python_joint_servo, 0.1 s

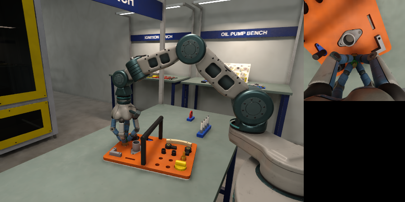R joints 40 -55 42 78 -1 60 -14, 638 17 50, 0 1 -100, 87 50 0, 16, tips 0 -17 157, 18 0 157, 0 17 158, -17 0 157. Torso joints 591. Base. Camera 131 551 413, 55 -80 -26, -82 -57 1
arm.servo_j([0.698, -0.960, 0.729, 1.368, -0.014, 1.044, -0.246])
arm.gripper.move(0.016)
arm.move_thumb(0.000, -0.017, 0.157)
arm.move_index(0.018, 0.000, 0.157)
arm.move_middle(0.000, 0.017, 0.158)
arm.move_ring(-0.017, 0.000, 0.157)
torso.move(0.591)
base.move(0.000, 0.000, 0.000)

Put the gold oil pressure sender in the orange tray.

arm.servo_j([0.699, -0.961, 0.741, 1.374, -0.014, 1.025, -0.246])
arm.gripper.move(0.001)
arm.move_thumb(0.000, -0.003, 0.149)
arm.move_index(-0.005, 0.000, 0.144)
arm.move_middle(0.000, -0.007, 0.144)
arm.move_ring(0.005, 0.000, 0.144)
